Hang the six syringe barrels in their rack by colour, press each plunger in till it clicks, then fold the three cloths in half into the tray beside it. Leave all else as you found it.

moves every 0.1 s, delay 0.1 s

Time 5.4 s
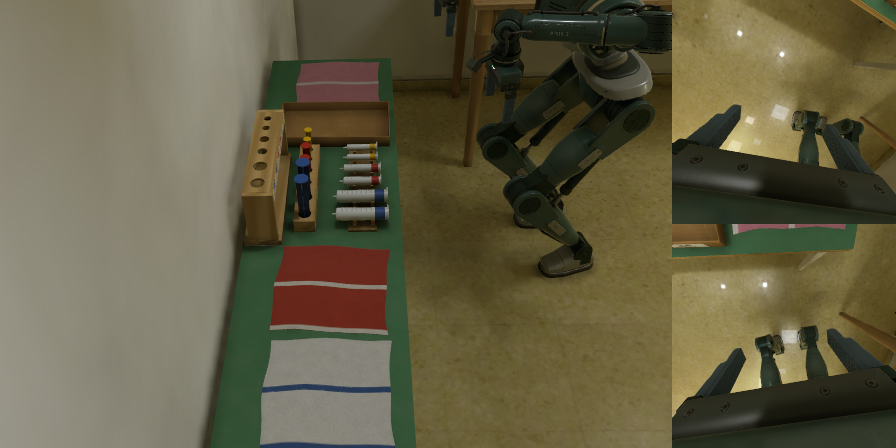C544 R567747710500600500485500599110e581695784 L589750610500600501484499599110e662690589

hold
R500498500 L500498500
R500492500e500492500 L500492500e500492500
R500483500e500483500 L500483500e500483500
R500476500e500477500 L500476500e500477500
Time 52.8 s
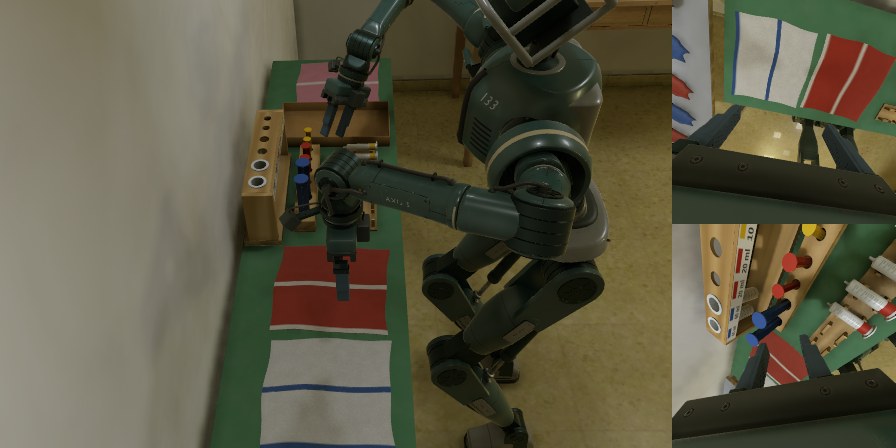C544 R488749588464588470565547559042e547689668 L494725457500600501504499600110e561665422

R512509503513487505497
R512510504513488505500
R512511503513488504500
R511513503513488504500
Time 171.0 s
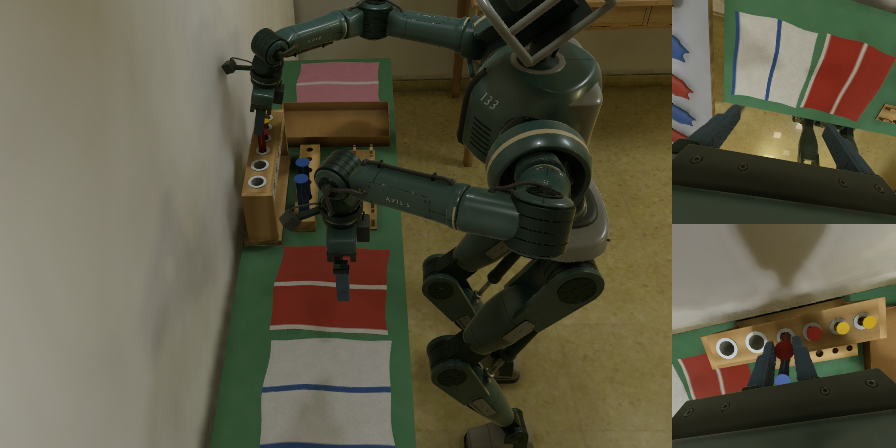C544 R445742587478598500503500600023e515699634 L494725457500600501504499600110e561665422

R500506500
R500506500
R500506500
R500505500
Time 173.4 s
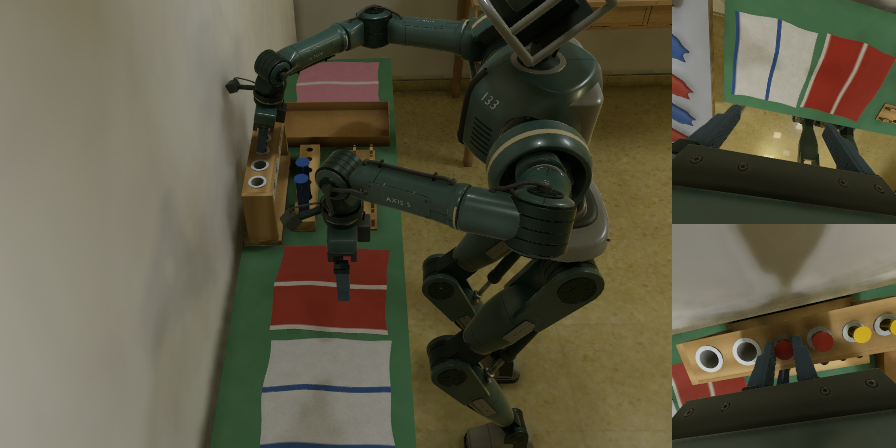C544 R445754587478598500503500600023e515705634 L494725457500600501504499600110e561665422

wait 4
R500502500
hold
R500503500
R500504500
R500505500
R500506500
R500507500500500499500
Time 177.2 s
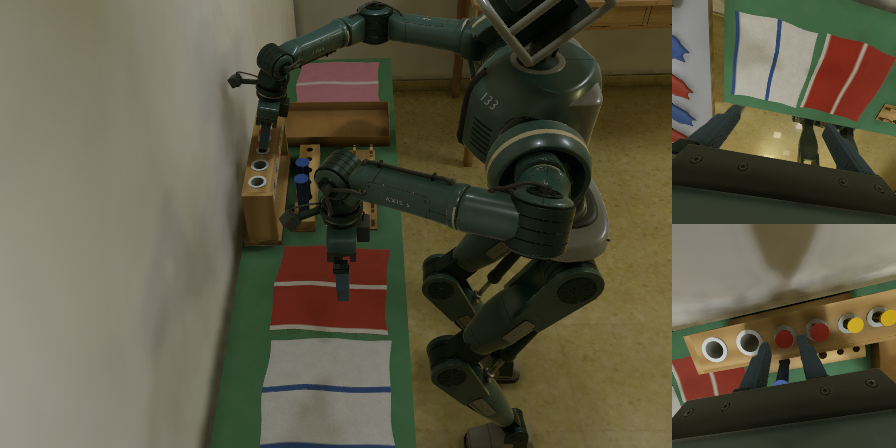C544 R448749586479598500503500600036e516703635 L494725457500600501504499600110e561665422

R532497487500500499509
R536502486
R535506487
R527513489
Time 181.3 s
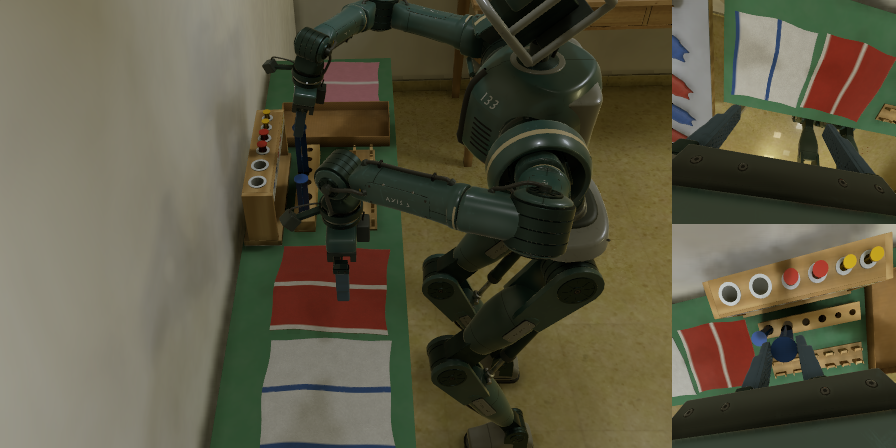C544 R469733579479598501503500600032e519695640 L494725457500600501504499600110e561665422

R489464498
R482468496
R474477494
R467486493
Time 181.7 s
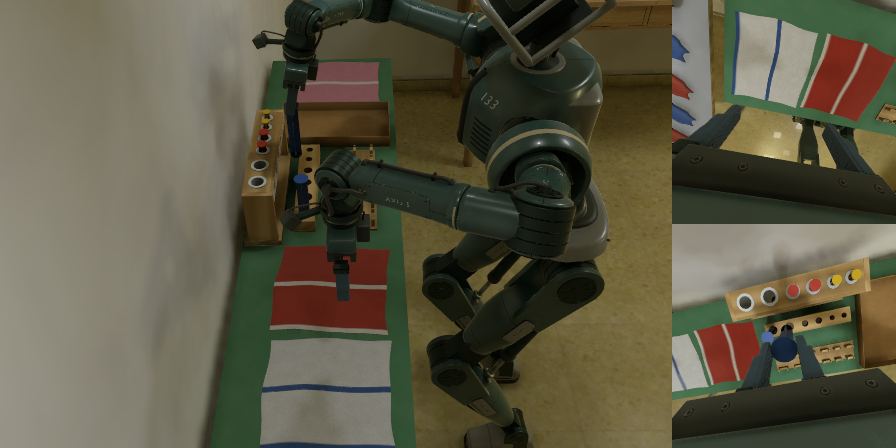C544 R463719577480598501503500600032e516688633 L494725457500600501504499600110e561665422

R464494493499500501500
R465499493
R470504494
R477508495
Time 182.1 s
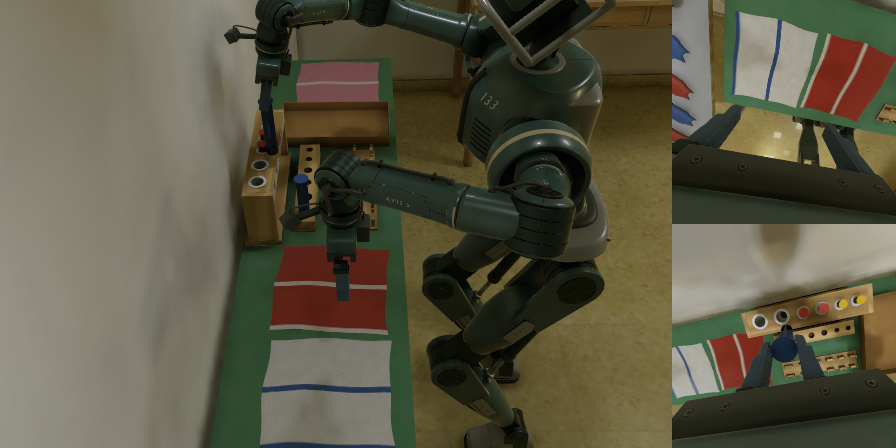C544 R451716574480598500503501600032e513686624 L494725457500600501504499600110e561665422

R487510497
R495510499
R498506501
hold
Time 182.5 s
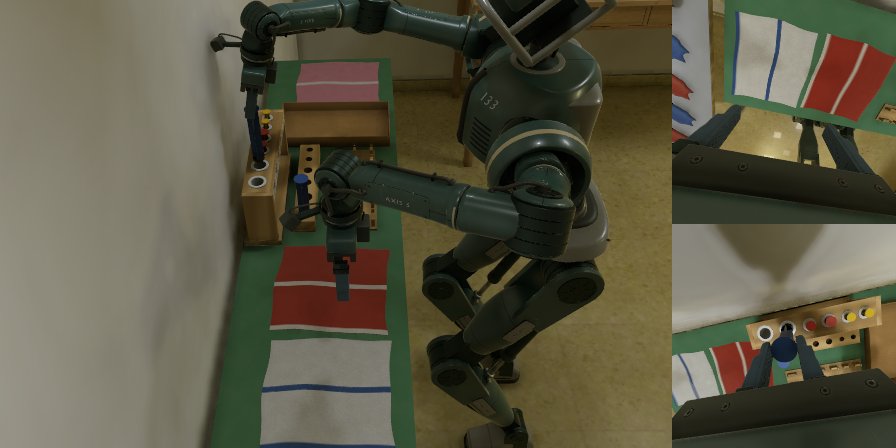C544 R444720573479598500503500600032e511687619 L494725457500600501504499600110e561665422

R500500500
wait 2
R500502500
R501503500
R501505500
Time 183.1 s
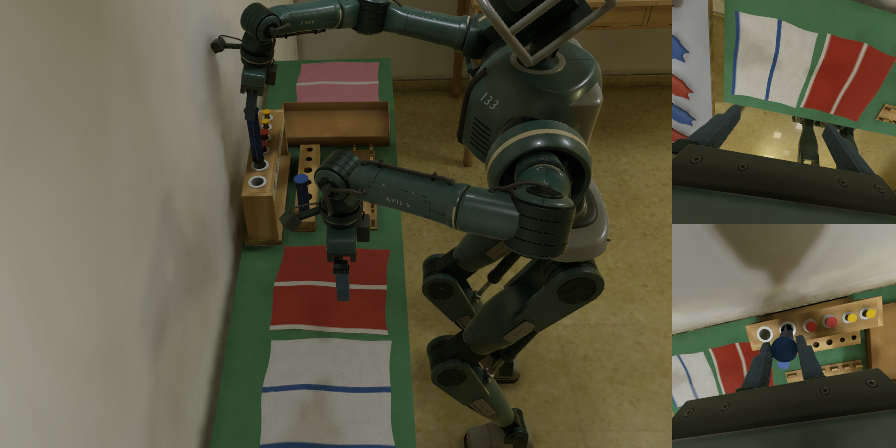C544 R444721573479598500503500600032e511687619 L494725457500600501504499600110e561665422

R501505500501500499500
R500505500
R500504500
R500505500
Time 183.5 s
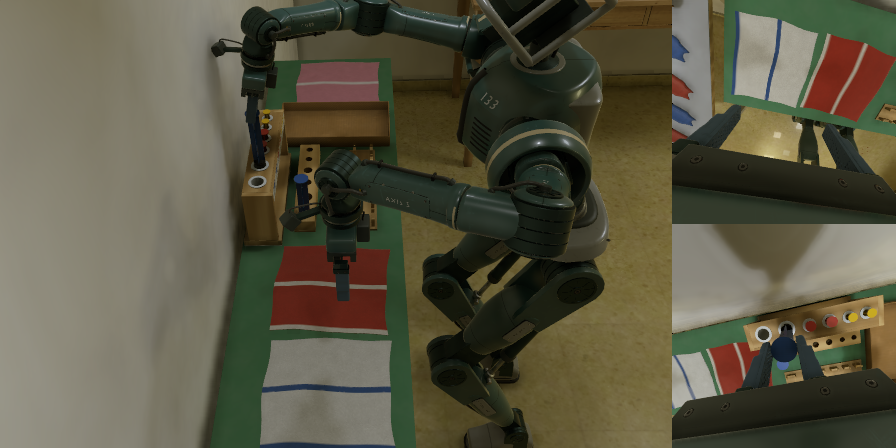C544 R445723573480598501503499600032e511688619 L494725457500600501504499600110e561665422

R500505500
R500506500
R500506500
R500506500
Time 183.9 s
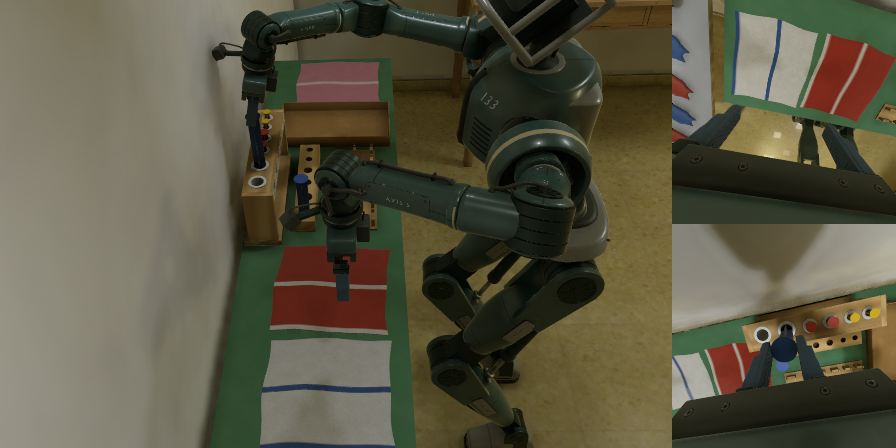C544 R445725573480598501503499600032e511689619 L494725457500600501504499600110e561665422

R500505500
R500505500
R500506500
R500506500
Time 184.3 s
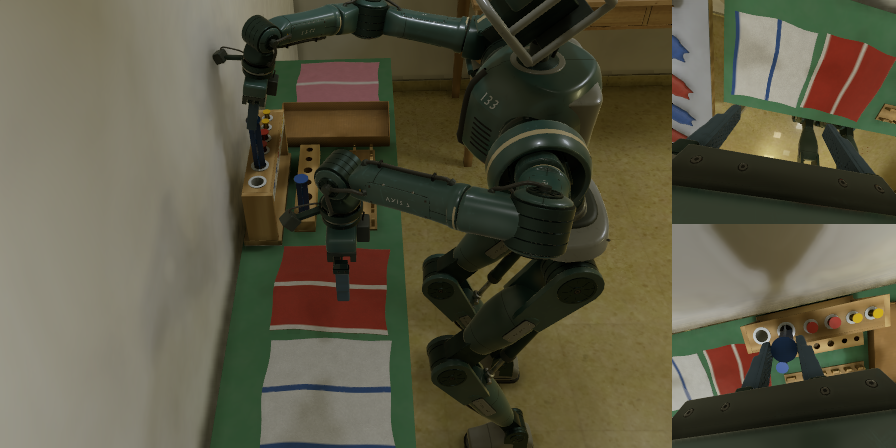C544 R445727573480598501503499600032e511691620 L494725457500600501504499600110e561665422

R500506500
R500505500
R500505500
R500505500
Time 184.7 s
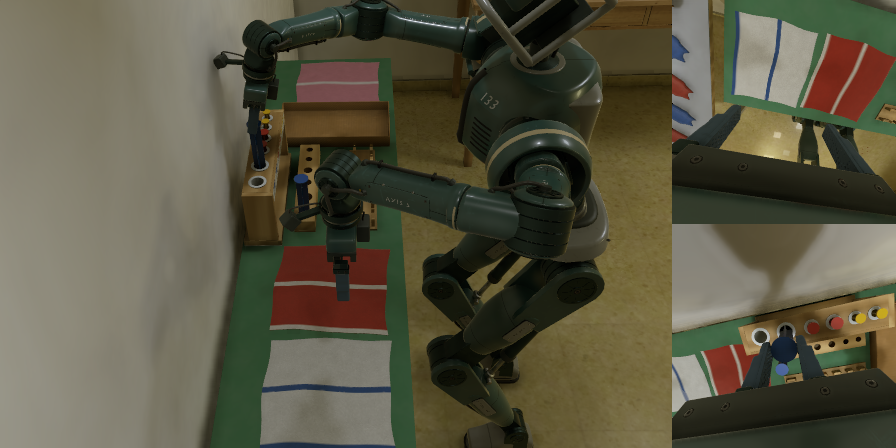C544 R445730573480598501503499600032e511692620 L494725457500600501504499600110e561665422

R500506500
R500506500
R500506500
R500506500
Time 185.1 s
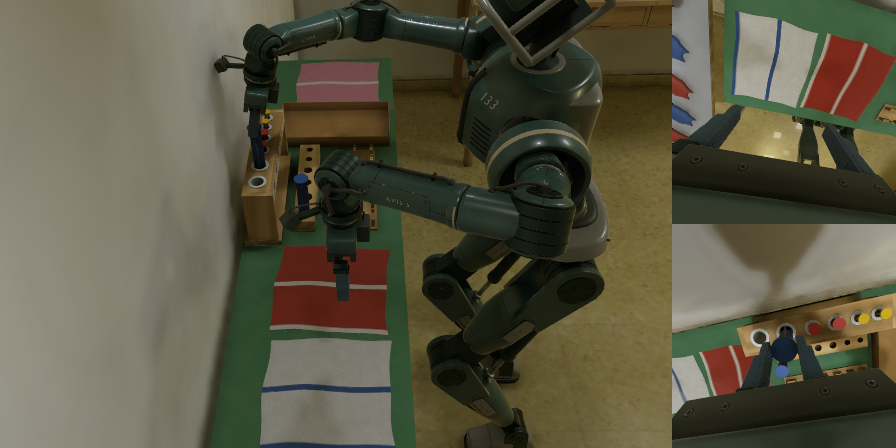C544 R445732573480598501503499600032e511693621 L494725457500600501504499600110e561665422

R500506500
R500506500
R500506500
R500505500
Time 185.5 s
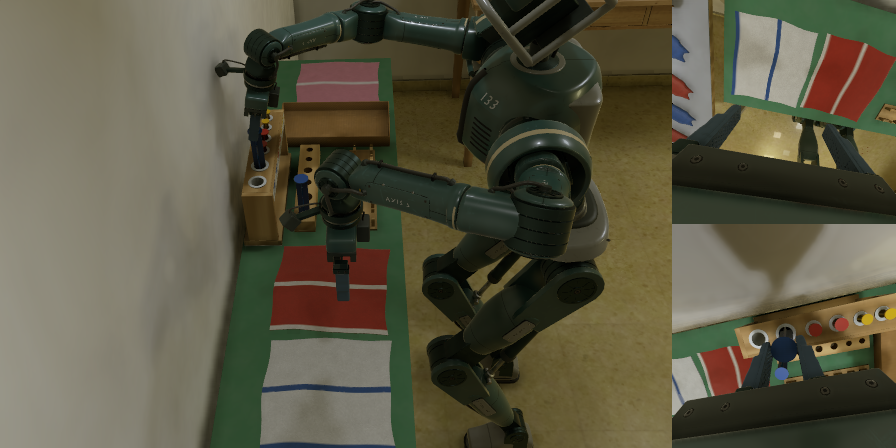C544 R445735573480598501503499600032e511694621 L494725457500600501504499600110e561665422

R500505500
R500506500
R500506500
R500506500
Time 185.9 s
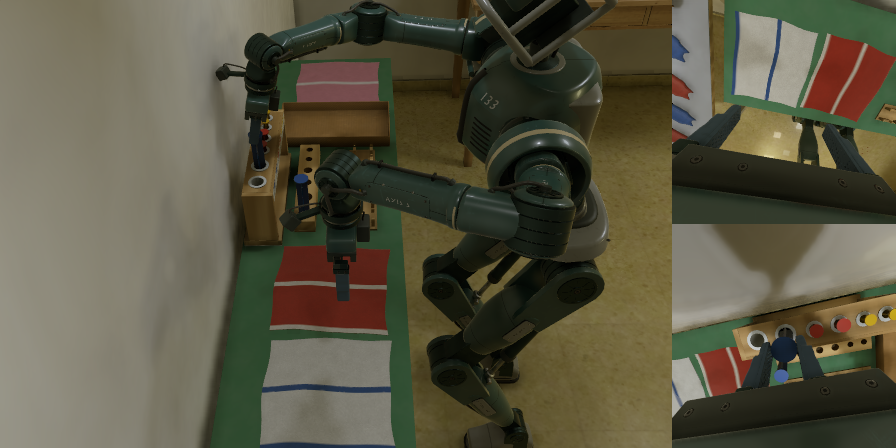C544 R445737573480598501503499600032e511696622 L494725457500600501504499600110e561665422

R501506500
R500506500
R500505500
R500505500
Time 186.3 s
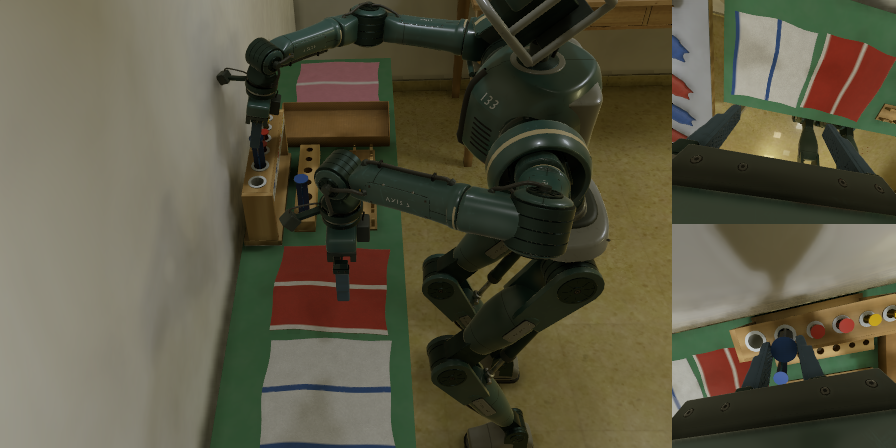C544 R445740573480598501503499600032e511697622 L494725457500600501504499600110e561665422

R500505500
R500506500
R500506500
R500506500
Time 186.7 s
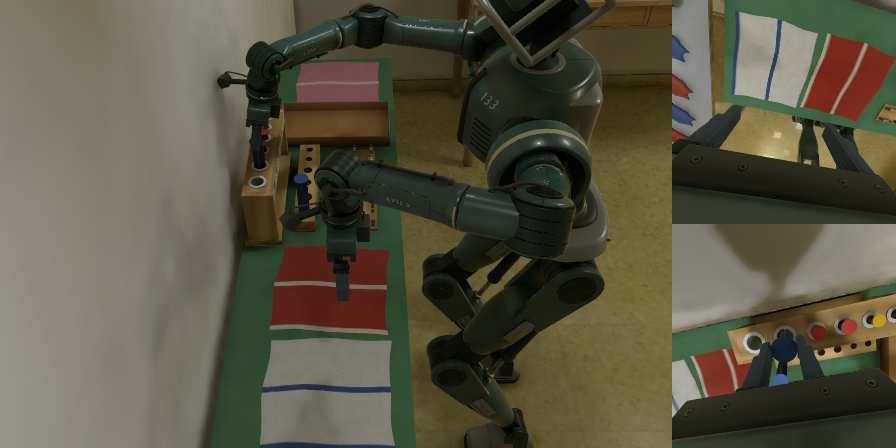C544 R445742573480598501503499600032e511698622 L494725457500600501504499600110e561665422

R500506500
R500506500
R500505500
R500505500
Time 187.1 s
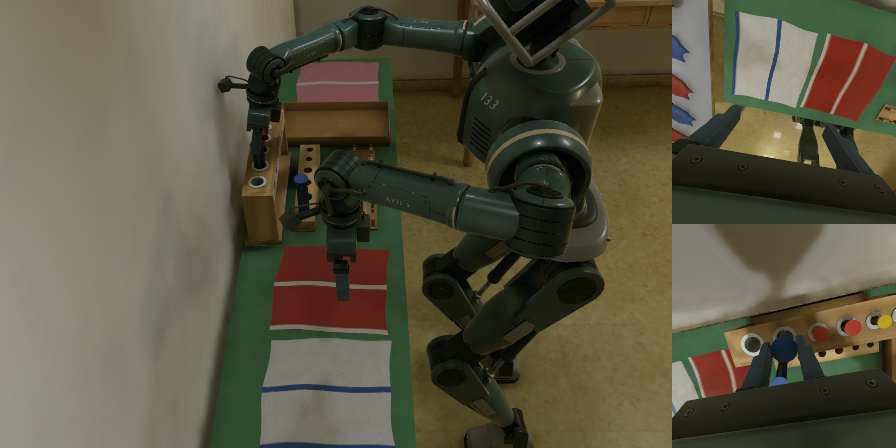C544 R445745573480598501503499600032e511700622 L494725457500600501504499600110e561665422

R500506500
R500506500
R500506500
R500506500
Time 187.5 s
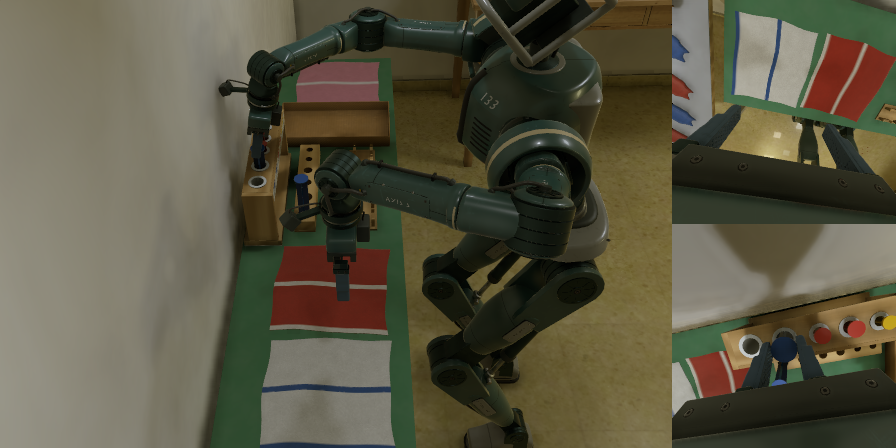C544 R445747573480598501503499600032e511701623 L494725457500600501504499600110e561665422

R500506500
R500505500
R500505500
R500505500
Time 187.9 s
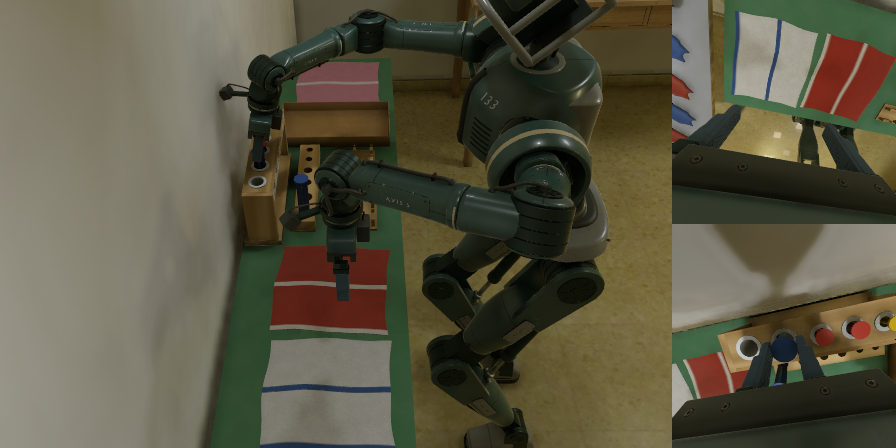C544 R445750573480598501503499600032e511702623 L494725457500600501504499600110e561665422

R500506500
R500506500
R500506500
R500506500
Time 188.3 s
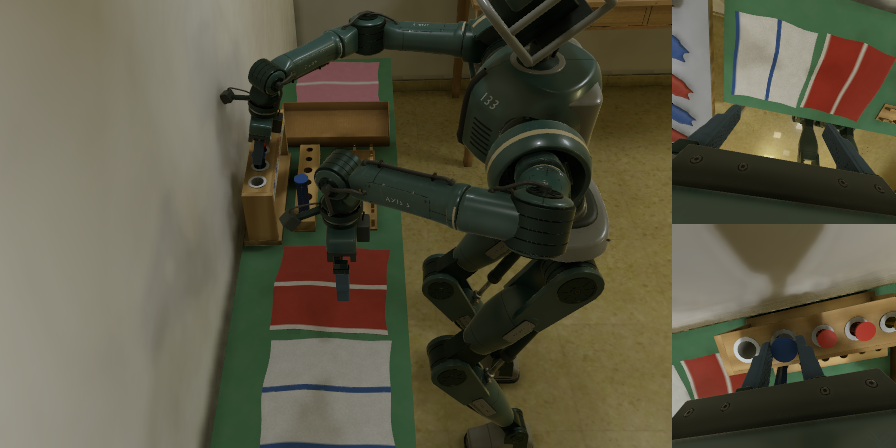C544 R445752573480598501503499600032e511703623 L494725457500600501504499600110e561665422

R500506500
R500505500
R500505500
R500506500
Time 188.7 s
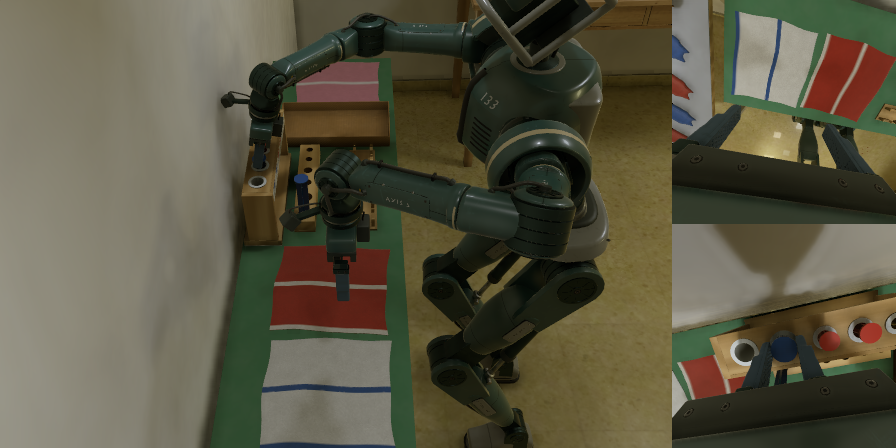C544 R445754573480598501503499600032e511704623 L494725457500600501504499600110e561665422

R500500500
hold
hold
hold
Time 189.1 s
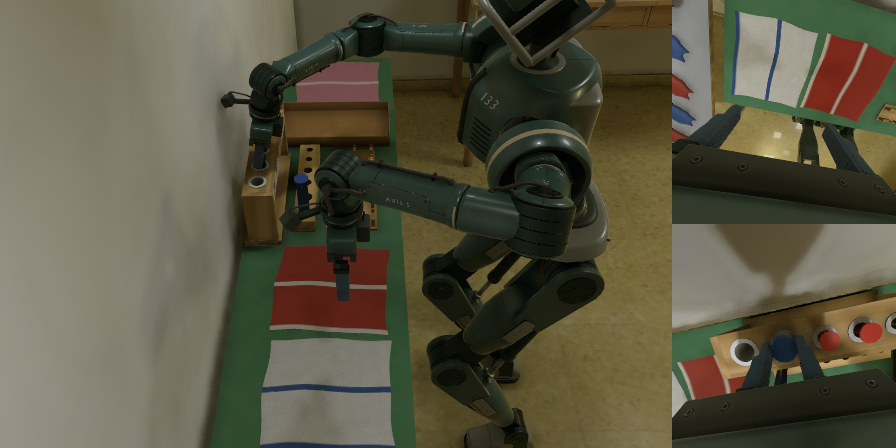C544 R445754573480598501503499600032e511704623 L494725457500600501504499600110e561665422

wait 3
R500501500
R500502500
R500503500
R500504500
R500505500
R500506500
R500507500
R500508500
R500509500
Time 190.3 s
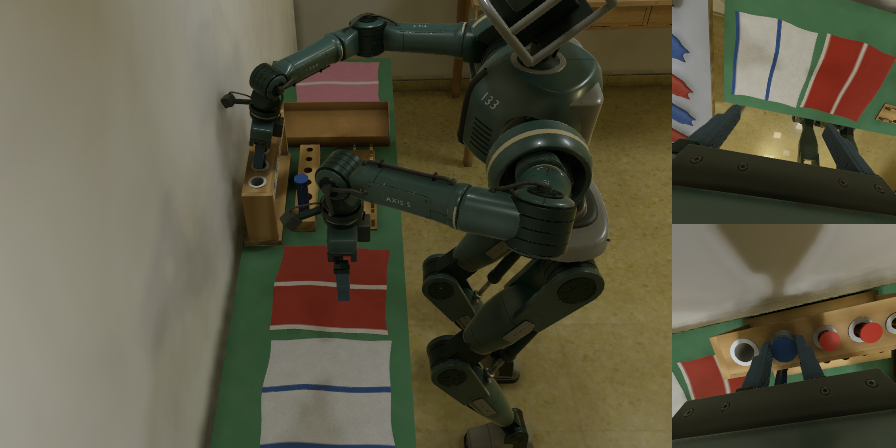C544 R445754573479598502503499600032e511704623 L494725457500600501504499600110e561665422

R500509500
R500510500
R500511500
hold
R500511500499500499500
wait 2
R500509501
R500506501
R500503500
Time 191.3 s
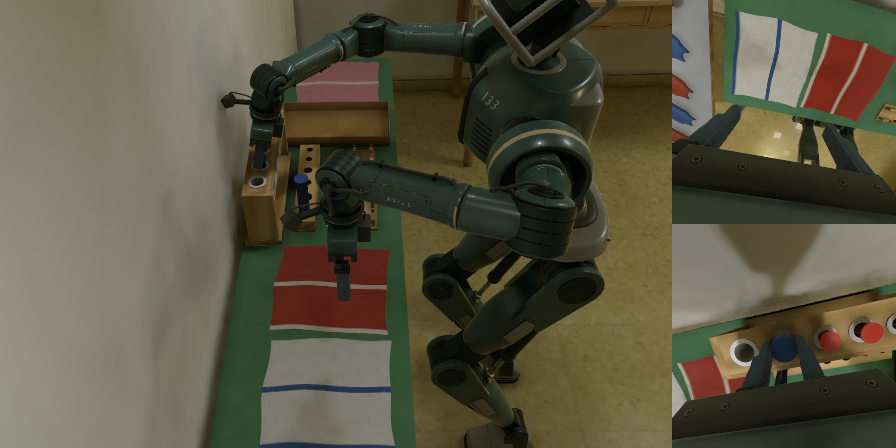C544 R445754573479598501503499600032e511704623 L495725457500600501504499600110e561665422

R500501500
R500499500
R500497500
hold
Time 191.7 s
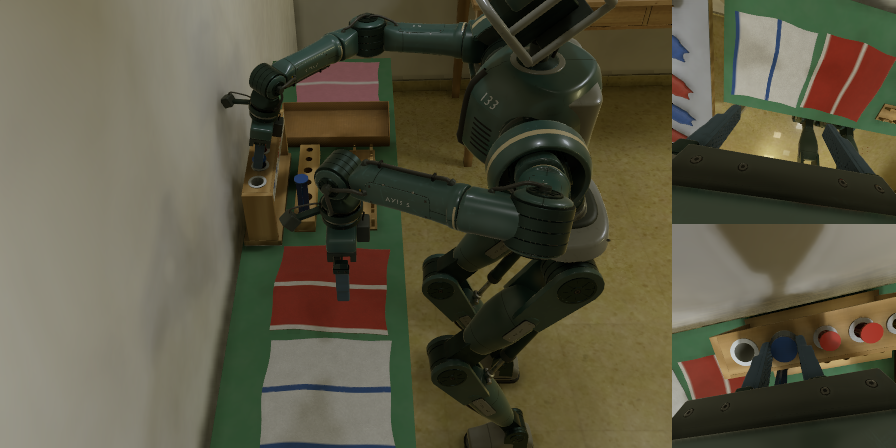C544 R445754573480598501503500600032e511704623 L494725457500600501504499600110e561665422

hold
hold
R500500500500500500513
hold
hold
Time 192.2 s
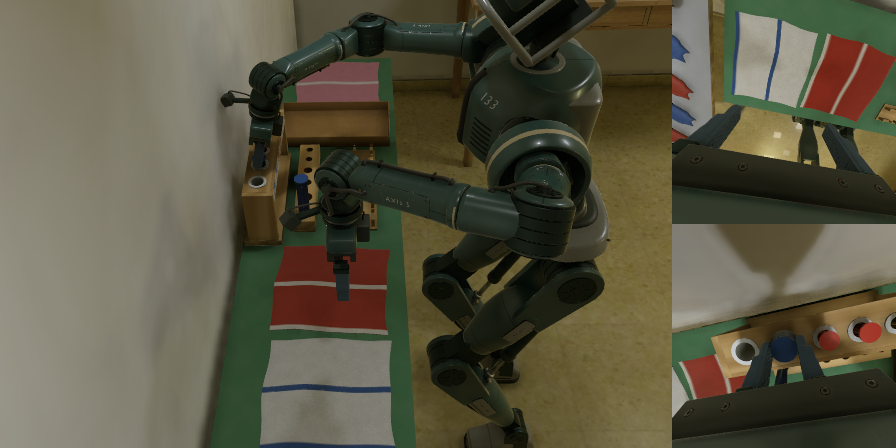C544 R445753573480598501503500600040e511704623 L494725457500600501504499600110e561665422

hold
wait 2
R501495500
R504491500
R511486498
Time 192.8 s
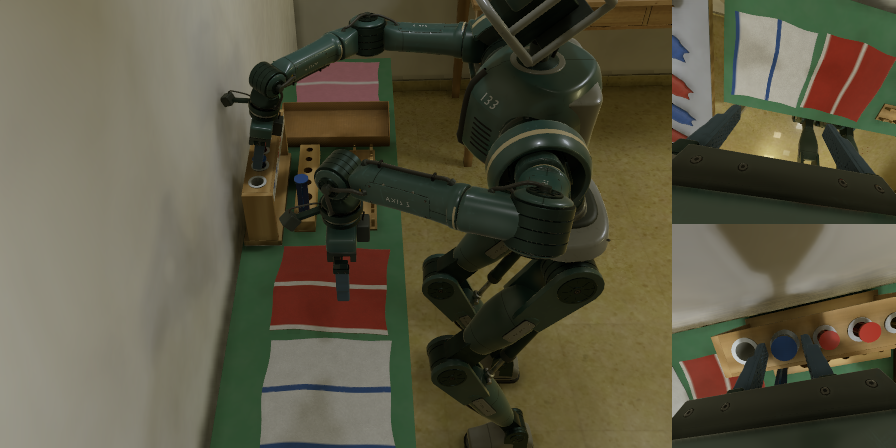C544 R445753573480598501503500600045e511703623 L494725457500600501504499600110e561665422

R518486495
R526490489
R533497486
R536502484500500500500
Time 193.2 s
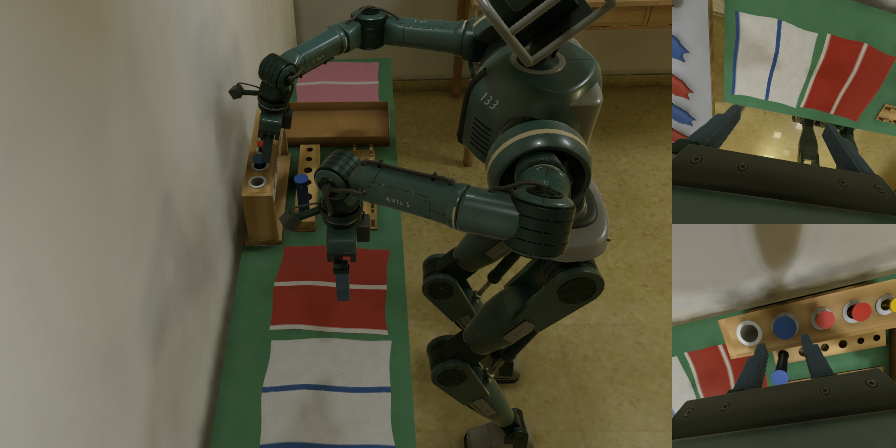C544 R452748571480598501503500600045e512701627 L494725457500600501504499600110e561665422

R535507485
R527514488500500500500
R518518492
R510518496
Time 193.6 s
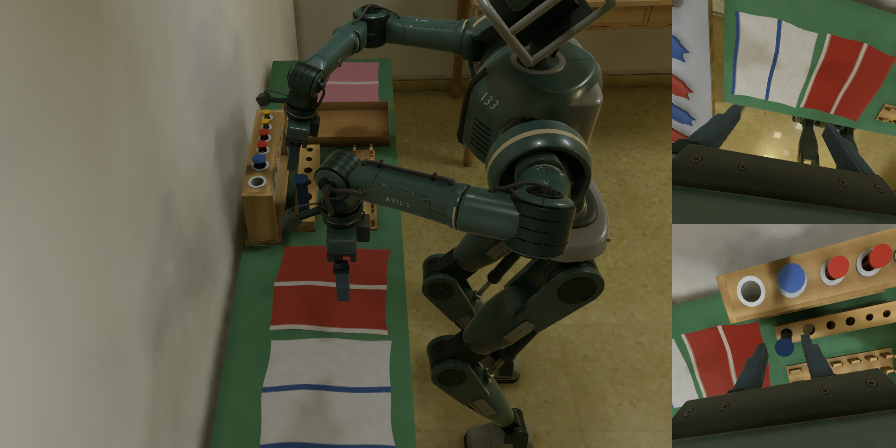C544 R466750565479598501503500600045e513703630 L494725457500600501504499600110e561665422

R504514499
hold
R500502500
hold
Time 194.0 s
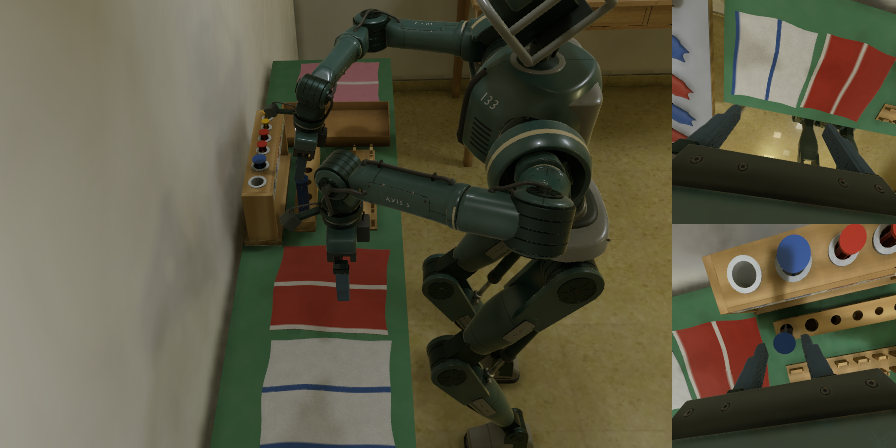C544 R468756564479598501503500600045e514705631 L494725457500600501504499600110e561665422

hold
R500503500
R500506500
R500509500
R499510500
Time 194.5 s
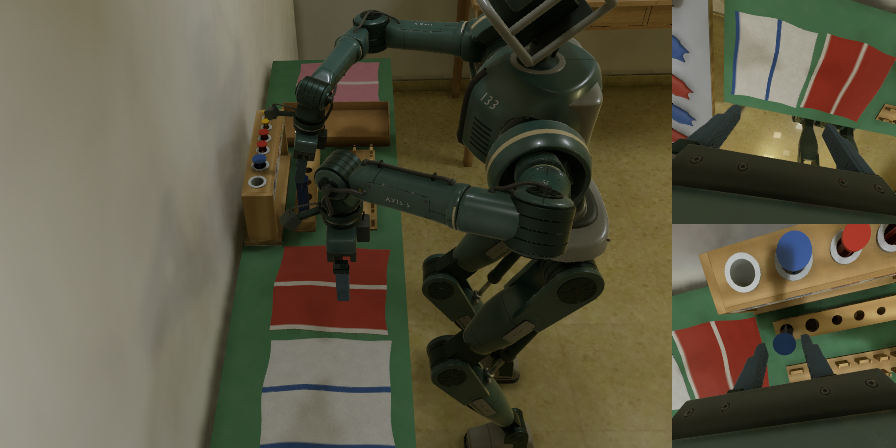C544 R468758564479598501503500600045e514706631 L494725457500600501504499600110e561665422

R499511500
R500511499
R500509499
R500506500
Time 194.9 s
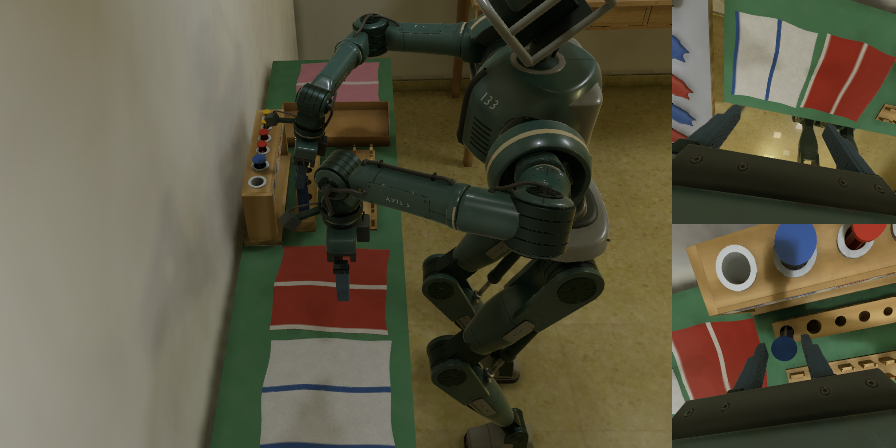C544 R468762564479598501503500600045e514708630 L494725457500600501504499600110e561665422

hold
hold
R500500500500500500492
hold
R500500500500500500492
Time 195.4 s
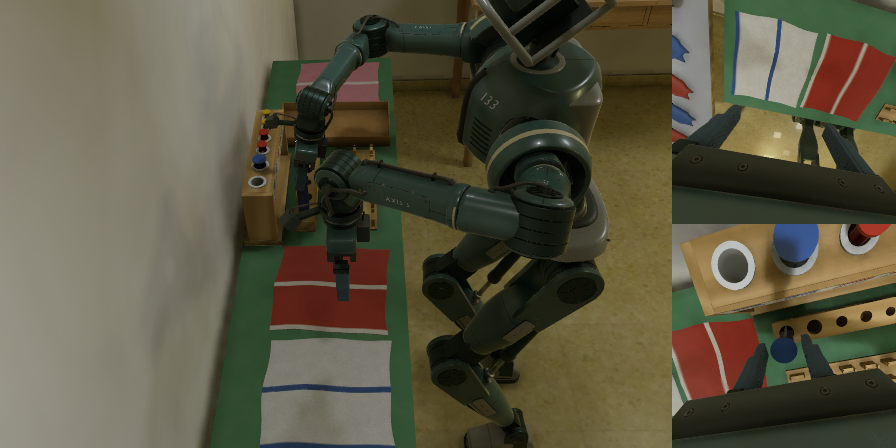C544 R468763564479598501503500600040e514709630 L494725457500600501504499600110e561665422

R500500500500500500492
hold
R500500500500500500492
hold
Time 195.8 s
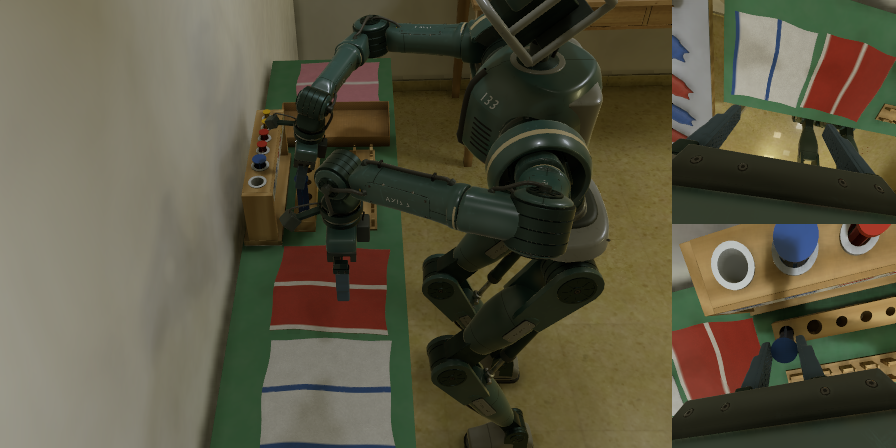C544 R468763564479598501503500600032e514709630 L494725457500600501504499600110e561665422

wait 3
R500496500
R500491500
R500485500
R500481500
R500476500
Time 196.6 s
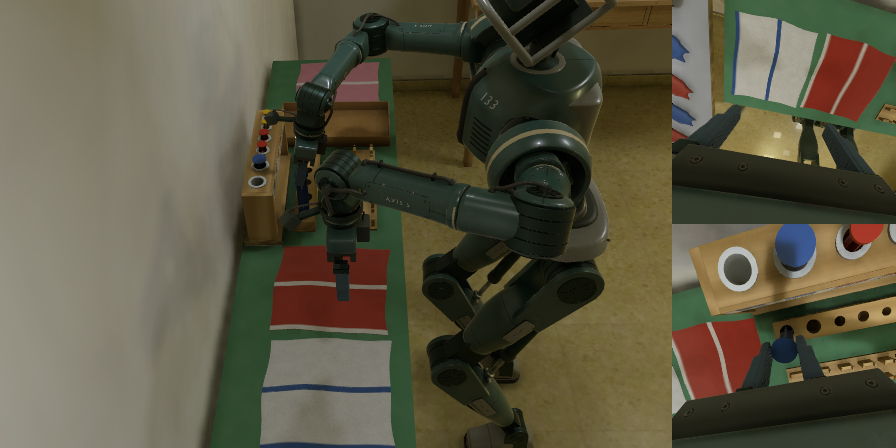C544 R468759564479598501503500600032e514706630 L494725457500600501504499600110e561665422

R500471500
R500465500
R500463500
R500462500
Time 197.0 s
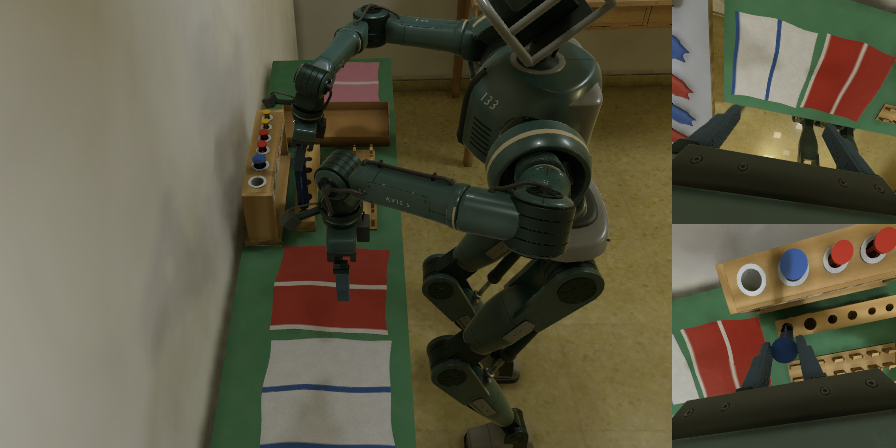C544 R468746564479598501503500600032e513699630 L494725457500600501504499600110e561665422

R500462500
R498461499
R496462499
R490464498
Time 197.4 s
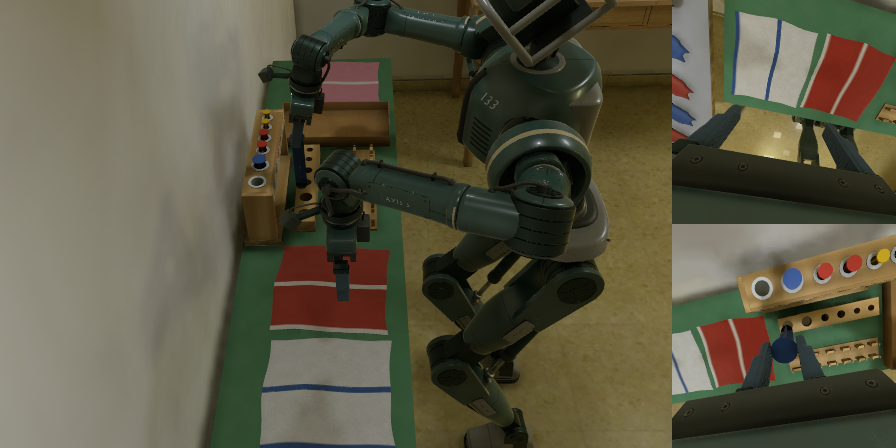C544 R468731564479598501503500600032e513693629 L494725457500600501504499600110e561665422

R483468497
R474476494
R468485493
R464494492
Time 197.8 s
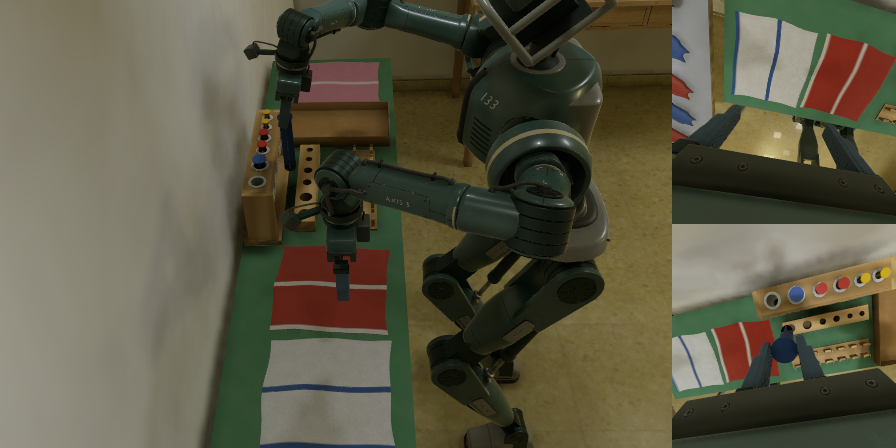C544 R461718562480598500503500600032e512686621 L494725457500600501504499600110e561665422

R465499492
R470504494
R478508496
R487510498
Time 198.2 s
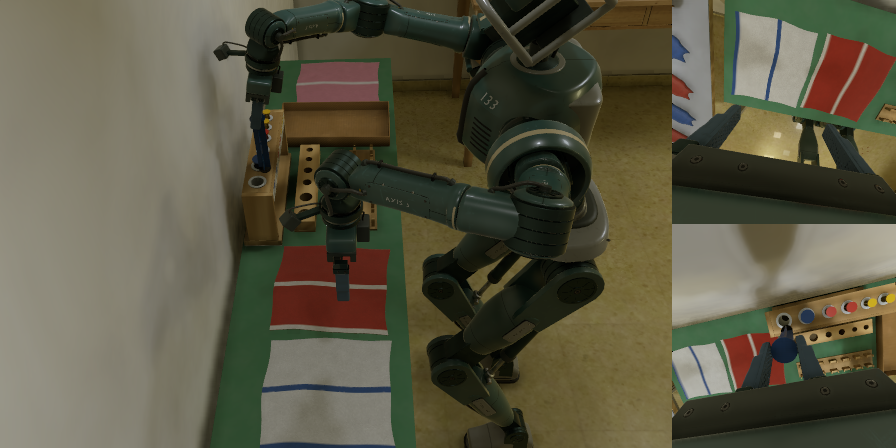C544 R448716558480598501503500600032e511684608 L494725457500600501504499600110e561665422

R494510498
R498506499
hold
hold
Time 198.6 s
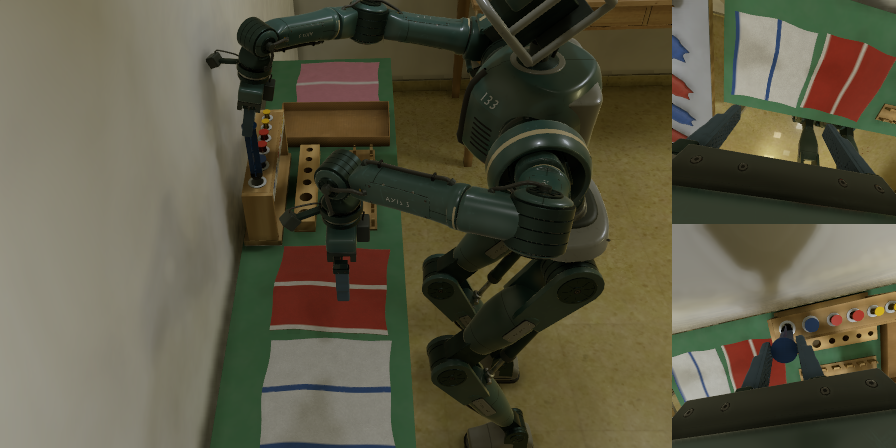C544 R444720558479598501503500600032e510686605 L494725457500600501504499600110e561665422

R500501500
R500503501
R499504501
R499505501
R499505500
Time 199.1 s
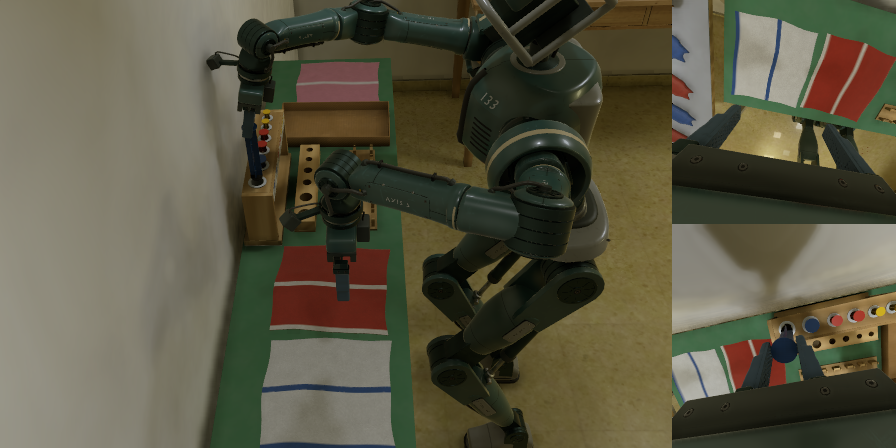C544 R444721558479598501503500600032e510686606 L494725457500600501504499600110e561665422

R500506500
R500506500
R500506501
R500505501
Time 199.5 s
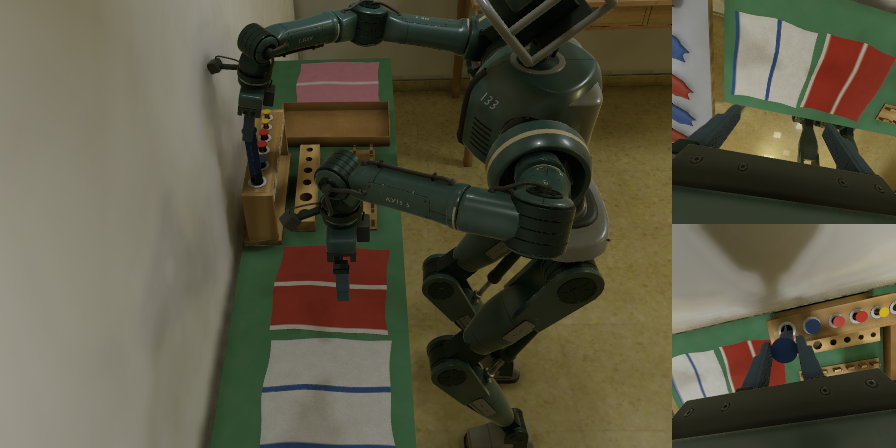C544 R444724558479598501503500600032e510688607 L494725457500600501504499600110e561665422

R500505500
R500506499
R500506500
R500506500
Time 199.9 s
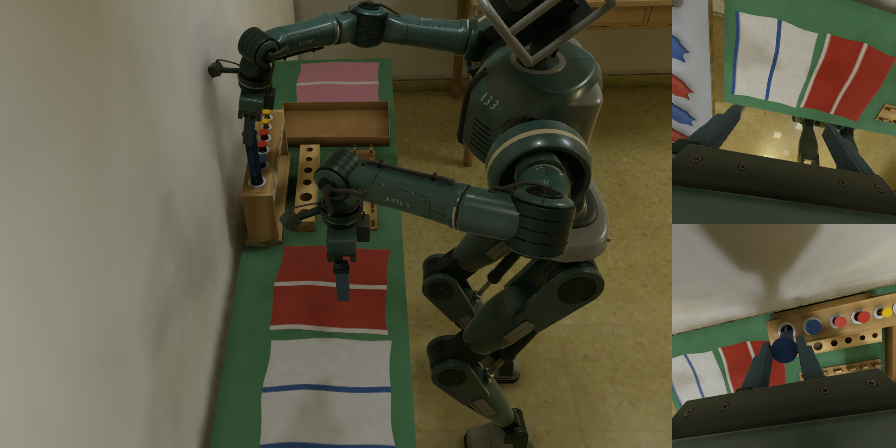C544 R444726558479598501503500600032e509689607 L494725457500600501504499600110e561665422

R500505500
R500506500
R500506500
R500506500
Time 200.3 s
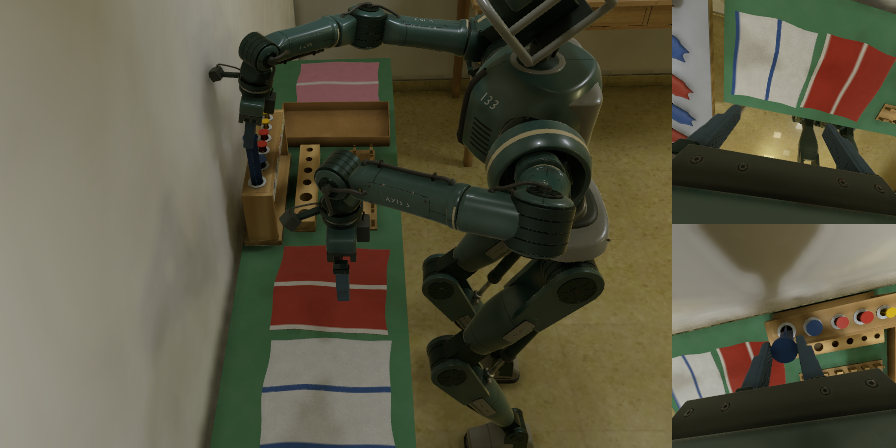C544 R444728558479598501503500600032e509690607 L494725457500600501504499600110e561665422

R500505500
R500506500
R500506500
R500506500
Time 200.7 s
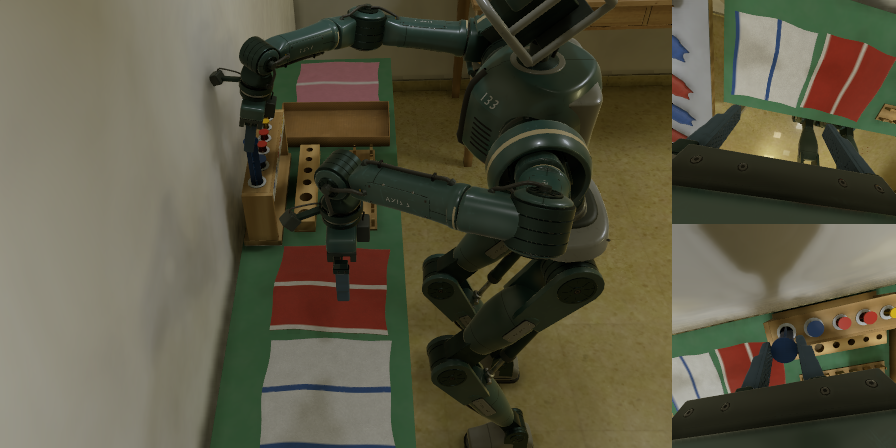C544 R444731558479598501503500600032e509692608 L494725457500600501504499600110e561665422

R500505500
R500505500
R500505500
R500506500
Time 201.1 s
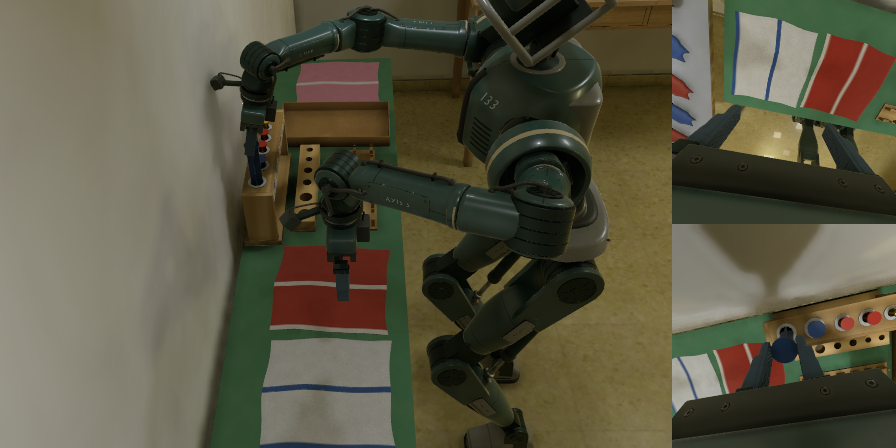C544 R444734558479598501503500600032e509693608 L494725457500600501504499600110e561665422

R500506500
R500506500
R500506500
R500506500
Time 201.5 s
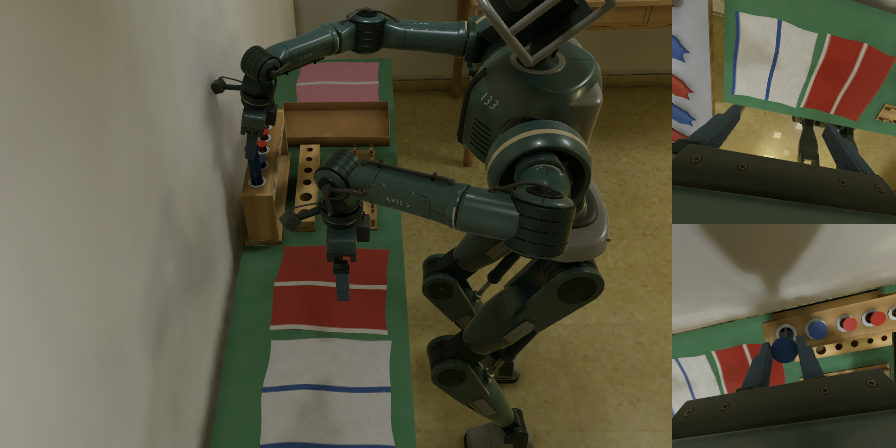C544 R444736558479598501503500600032e509694609 L494725457500600501504499600110e561665422

R500506500
R500505500
R500505500
R500506500
